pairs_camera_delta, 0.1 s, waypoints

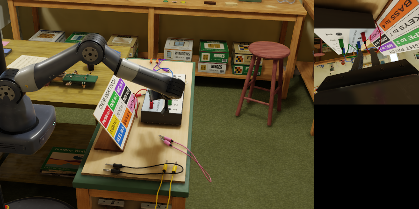R -10 -38 1755, -34 10 93, -91 20 -35, 24. Base. Camera 998, 2 -87 -49

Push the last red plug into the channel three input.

position x=+2 y=-11 z=-26 rotation rx=+0.3 ry=+0.0 rz=+0.2 | base forward=+0 left=+0 turn_left=-0.1
